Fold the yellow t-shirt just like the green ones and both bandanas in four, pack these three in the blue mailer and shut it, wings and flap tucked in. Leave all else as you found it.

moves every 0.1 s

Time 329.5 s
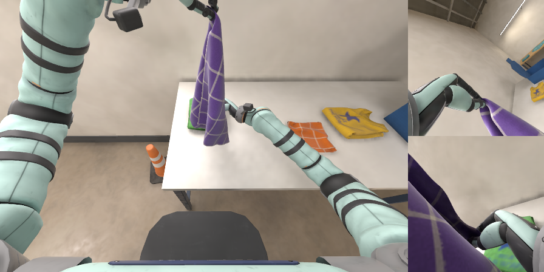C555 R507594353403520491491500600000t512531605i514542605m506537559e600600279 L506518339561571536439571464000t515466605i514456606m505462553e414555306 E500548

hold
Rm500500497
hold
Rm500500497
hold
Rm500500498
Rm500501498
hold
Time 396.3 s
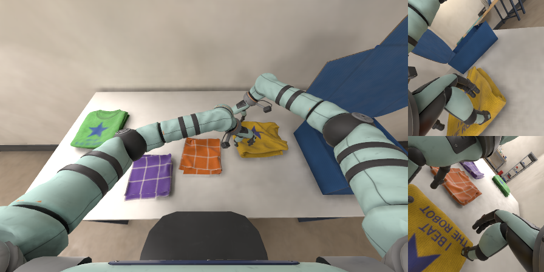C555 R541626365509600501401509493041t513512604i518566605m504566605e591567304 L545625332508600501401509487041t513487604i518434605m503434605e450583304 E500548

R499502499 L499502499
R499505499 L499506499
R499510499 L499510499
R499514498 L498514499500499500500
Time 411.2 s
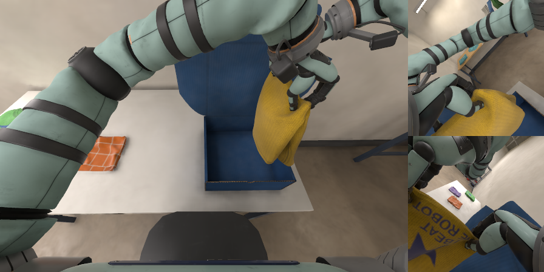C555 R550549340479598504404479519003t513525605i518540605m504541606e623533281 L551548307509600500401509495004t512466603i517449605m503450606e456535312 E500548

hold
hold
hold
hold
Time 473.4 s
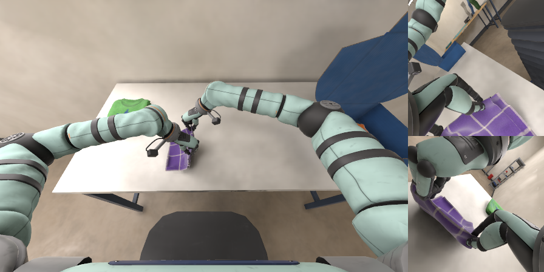C555 R489616345499600500400499501000t513530605i514542605m505538553e575563310 L491616316501600500400501496000t511469605i514457605m505462553e399572292 E500548

hold
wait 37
R500491498500501500500 L501491499
R501483498 L501483499
R502477499500501500500 L501477498500501500500
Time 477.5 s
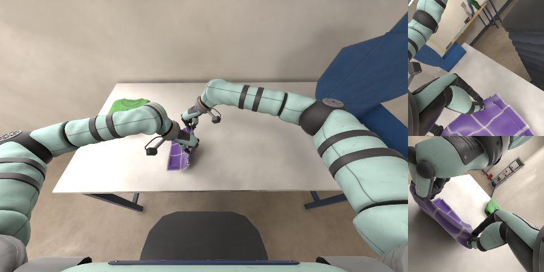C555 R489613345499600500400499502000t513530605i514542605m505538553e576561311 L491613316501600500400501496000t511469605i514457605m505462553e399570293 E500548

R502472499500502499500 L501472498
R504467498500502499500 L501468498500501500500
R505465498500502500500 L501465498500502500500
R505465498500502500500 L502465498
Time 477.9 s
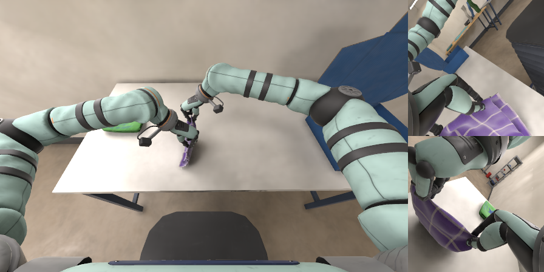C555 R491600345500600500400500505000t513530605i514542605m505538553e578553311 L491599315501600500400501498000t511469605i514457605m505462553e399561295 E500548

R506465498500502499500 L503466498
R509466498500502499500e507477499 L506466498499501500500
R511467498499502500500e508478498 L508466498
R513467498499502500500 L512467498
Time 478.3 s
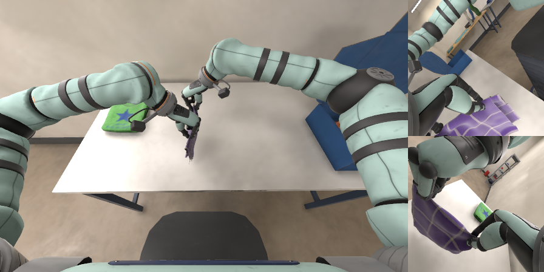C555 R494585344500600500400500508000t513530605i514542605m505538553e582543311 L493585315501600500400501499000t511469605i514457605m505462553e401552298 E500548

R515467498500502500500 L516468498
R518468498500502500500 L519469498
R520469499500502500500 L521469499
R520472499500502500500 L521471498
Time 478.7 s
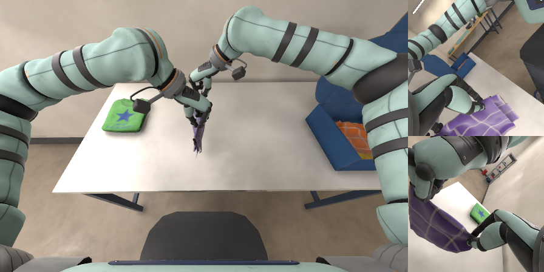C555 R501571344500600500401500511000t513530605i514542605m505538553e588535308 L501571315500600499400500499000t511469605i514457605m505462553e408542303 E500548

R519475498 L520475498
R516479498500501500500 L516481499
R512485498 L512485499
R506492499 L507491498
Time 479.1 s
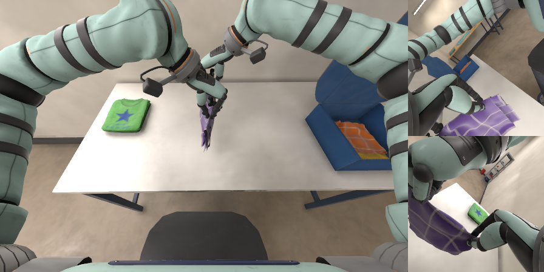C555 R508563344500600501401500513000t513530605i514542605m505538553e593531305 L508563315500600499400500499000t511469605i514457605m505462553e415536306 E500548

hold
R499498499
hold
hold
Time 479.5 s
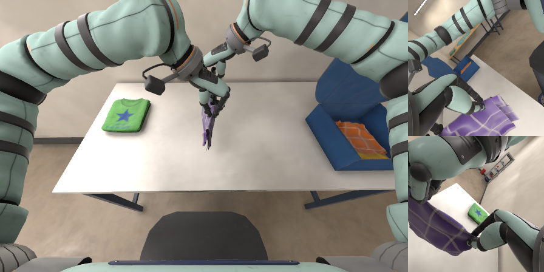C555 R509562344500600500401500513000t513530605i514542605m505538553e593531305 L509562315501600499400501499000t511469605i514457605m505462553e416536306 E500548

hold
hold
L499499499
hold
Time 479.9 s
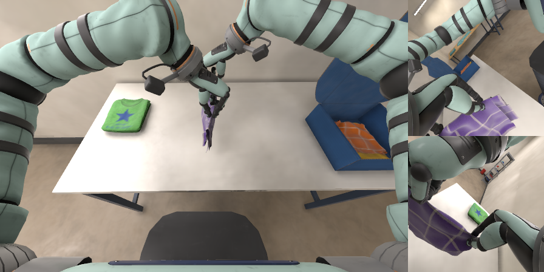C555 R509562344500600500401500513000t513530605i514542605m505538553e593531305 L509562315501600500400501499000t511469605i514457605m505462553e415536306 E500548

hold
hold
B500499500
B501495500
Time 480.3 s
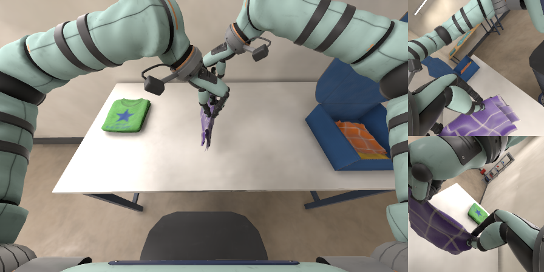C555 R509562344500600500401500513000t513530605i514542605m505538553e593531305 L509562315501600499400501499000t511469605i514457605m505462553e416536306 E500548

B501488500
B502480500
B503473500
B504467500
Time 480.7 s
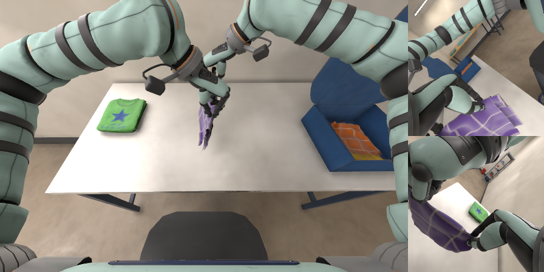C555 R509562344501600500401500513000t513530605i514542605m505538553e597531306 L509562315501600500400501499000t511469605i514457605m505462553e419536307 E500548

B504461501
B505455501
B506449500
B506444500
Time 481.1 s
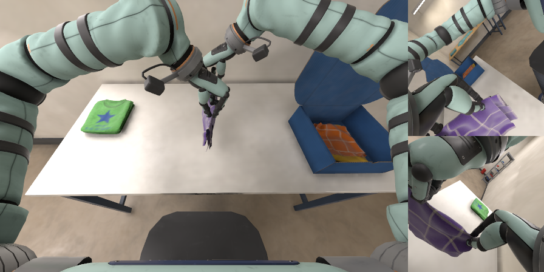C555 R509562344500600500401500513000t513530605i514542605m505538553e594531305 L509562315501600500400501499000t511469605i514457605m505462553e416536307 E500548

B506440501
B507436501
B508434500
B508432500
